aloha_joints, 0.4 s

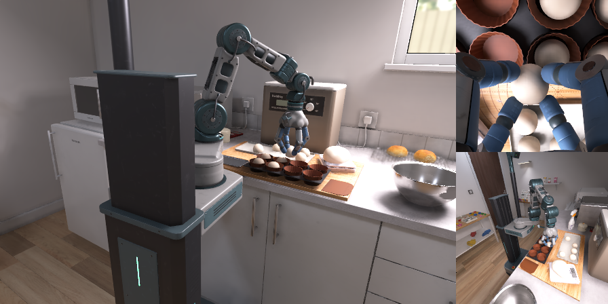R joints -24 69 11 114 -1 55 -86, 454 -171 946, 1 0 -100, 75 66 1, 37, tips 0 -31 157, 27 0 157, 0 26 157, -29 0 157. Torso joints 581. Base. Camera -632 -446 1281, 85 43 -31, 46 -89 2
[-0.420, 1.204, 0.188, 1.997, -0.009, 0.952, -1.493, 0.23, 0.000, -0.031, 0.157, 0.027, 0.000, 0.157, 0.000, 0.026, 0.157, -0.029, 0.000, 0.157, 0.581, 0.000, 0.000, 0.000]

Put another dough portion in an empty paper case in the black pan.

[-0.327, 1.373, 0.063, 2.159, 0.001, 0.919, -1.763, 0.14, 0.000, -0.028, 0.157, 0.021, 0.000, 0.156, 0.000, 0.022, 0.155, -0.025, 0.000, 0.155, 0.581, 0.000, 0.000, 0.000]
